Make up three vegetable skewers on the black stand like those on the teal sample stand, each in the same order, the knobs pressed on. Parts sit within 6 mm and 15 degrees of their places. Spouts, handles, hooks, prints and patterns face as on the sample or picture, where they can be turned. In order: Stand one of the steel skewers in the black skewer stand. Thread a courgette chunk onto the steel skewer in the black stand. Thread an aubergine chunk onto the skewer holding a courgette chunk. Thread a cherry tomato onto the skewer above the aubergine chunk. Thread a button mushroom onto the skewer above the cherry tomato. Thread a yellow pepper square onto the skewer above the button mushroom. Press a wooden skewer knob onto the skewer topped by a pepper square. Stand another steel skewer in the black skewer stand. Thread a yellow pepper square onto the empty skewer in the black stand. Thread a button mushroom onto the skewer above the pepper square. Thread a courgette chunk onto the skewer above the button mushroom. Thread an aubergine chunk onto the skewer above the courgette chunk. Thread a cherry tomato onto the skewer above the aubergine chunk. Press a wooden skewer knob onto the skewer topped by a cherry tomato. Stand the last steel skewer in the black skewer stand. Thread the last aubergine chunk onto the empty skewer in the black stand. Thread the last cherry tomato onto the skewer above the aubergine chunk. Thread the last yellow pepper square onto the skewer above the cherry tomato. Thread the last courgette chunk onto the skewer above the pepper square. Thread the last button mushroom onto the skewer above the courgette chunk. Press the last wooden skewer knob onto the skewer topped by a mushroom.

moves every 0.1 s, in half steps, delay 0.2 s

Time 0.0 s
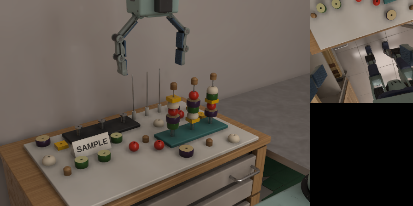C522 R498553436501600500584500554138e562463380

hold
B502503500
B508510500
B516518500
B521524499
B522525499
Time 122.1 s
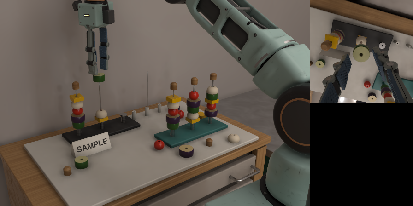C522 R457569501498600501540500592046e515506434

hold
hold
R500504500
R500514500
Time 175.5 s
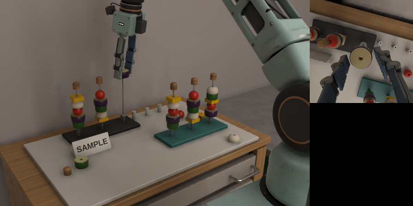C522 R475575511487599506540500591053e529493433

R498484499
hold
hold
R500500500500500500466
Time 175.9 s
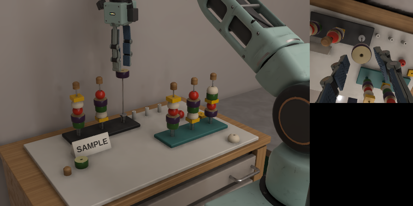C522 R474569512500600500540500592053e522504438

hold
hold
hold
hold
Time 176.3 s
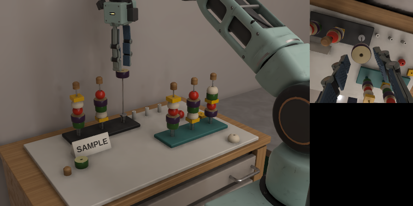C522 R474569512500600500540500591046e522504438

hold
R500502500
R500514500
R499530502
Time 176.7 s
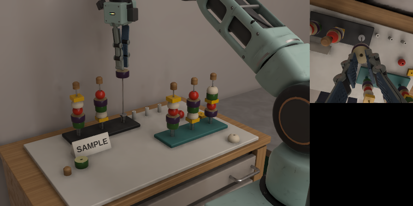C522 R474569512500600500540500591019e522504438

R499548502
R499566502
R498580504
R498584504
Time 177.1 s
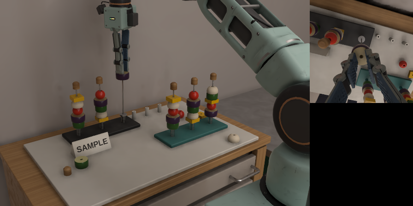C522 R474574512500600501540499592019e522504438

R498582504
R498580504
R499582502
R499580502
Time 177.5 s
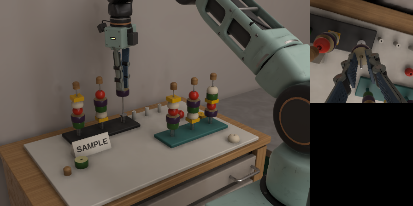C522 R473589512500600501540499592019e521507439

R499566502
R499548502
R500530500
hold
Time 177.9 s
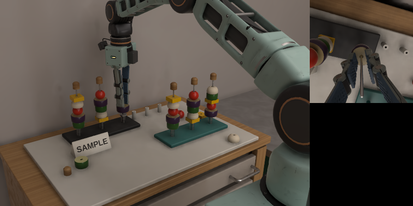C522 R473602513500600500540500592019e520512441

hold
R506500497498502499524
R516488493500508500500
R535476485502518501500
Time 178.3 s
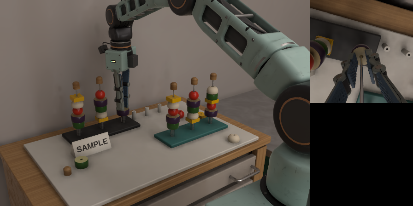C522 R473604513500600500540500591019e520512441

R555470478501526503500
R565482477501532503500
R567494482503534504500
R563498489503534504500
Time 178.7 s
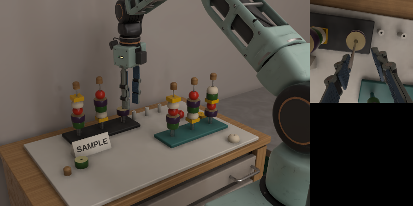C522 R482600509499600501554500584043e524503438

R564500496502534501500
R558502502502534501500
R557502509502536501500
R556502515501534503500
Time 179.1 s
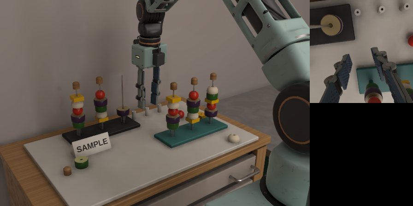C522 R496600507497600504574499568043e531492433

R556504522502534501500
R550506530504534502500
R549508536504536502500
R548512542502534501500
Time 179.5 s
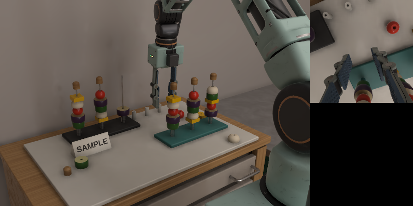C522 R508600511497600506589500546043e535490432

R545518550503532499500
R538528551504530500500
R533536548504528500500
R520536534502518501500
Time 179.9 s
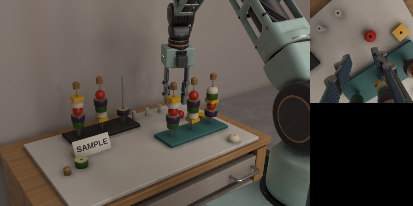C522 R518604520498600509597500523043e536494437

R509530516502508501500
R504516505
R502504501
hold
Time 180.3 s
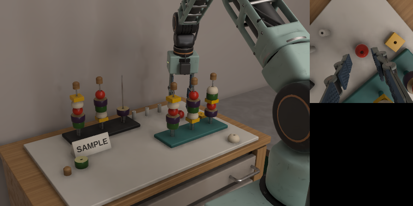C522 R522611526499600510599500511043e536500442

hold
hold
R499504502
R500508504
R502510505
